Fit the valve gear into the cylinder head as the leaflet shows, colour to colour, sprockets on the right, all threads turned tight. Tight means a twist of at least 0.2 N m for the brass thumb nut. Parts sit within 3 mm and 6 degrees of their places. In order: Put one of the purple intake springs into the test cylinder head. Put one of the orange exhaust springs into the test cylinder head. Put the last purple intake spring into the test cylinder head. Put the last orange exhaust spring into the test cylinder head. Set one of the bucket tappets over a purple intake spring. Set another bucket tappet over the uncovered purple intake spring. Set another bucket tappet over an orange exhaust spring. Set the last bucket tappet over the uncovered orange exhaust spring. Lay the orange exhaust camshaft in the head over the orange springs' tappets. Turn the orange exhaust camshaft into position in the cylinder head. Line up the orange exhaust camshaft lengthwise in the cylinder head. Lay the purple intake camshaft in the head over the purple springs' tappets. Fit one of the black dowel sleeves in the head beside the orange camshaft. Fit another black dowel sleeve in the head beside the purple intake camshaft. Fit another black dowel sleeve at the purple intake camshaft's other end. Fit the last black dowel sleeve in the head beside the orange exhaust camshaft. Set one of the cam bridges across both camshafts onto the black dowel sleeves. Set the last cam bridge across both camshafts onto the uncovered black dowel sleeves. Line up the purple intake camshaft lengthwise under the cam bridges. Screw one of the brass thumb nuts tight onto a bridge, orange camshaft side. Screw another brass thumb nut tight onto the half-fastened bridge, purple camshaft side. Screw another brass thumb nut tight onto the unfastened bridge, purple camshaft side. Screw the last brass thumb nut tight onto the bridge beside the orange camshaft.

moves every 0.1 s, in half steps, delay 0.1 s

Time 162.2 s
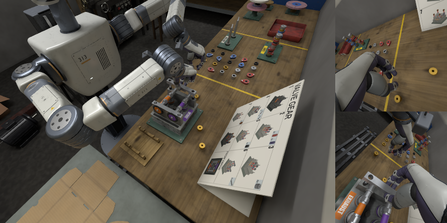C554 R508622372500600500557500582013t515533624i524561625m506560626r490543556l478542551e431591306 L528631414500600500400500499012t515467625i524440626m507440625r490459566l479461560e508579497

hold
hold
R500500500501496497500
R502500499503494496500
R502502499504494498500
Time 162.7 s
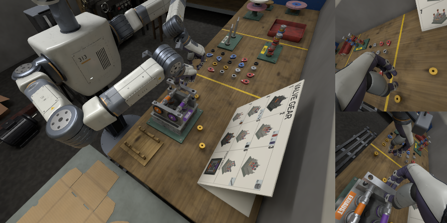C554 R508622372500600500556500583013t515533624i524561625m506561626r490543556l478542551e431591305 L528631414500600500400500499012t515467625i524440626m507440625r490459566l479461560e508579497

R502504499502496499500
R500510500
R500516500
R498522501
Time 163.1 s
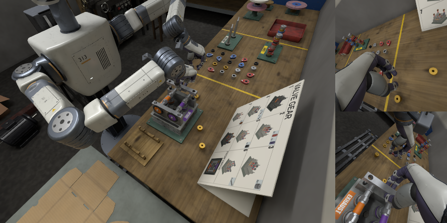C554 R509623372502600501554498584013t515533624i524561625m506561626r490543556l478542551e431593305 L528631414500600500400500499012t515467625i524440626m507440625r490459566l479461560e508579497

R499522498
R500520500
R501518502
R502518504
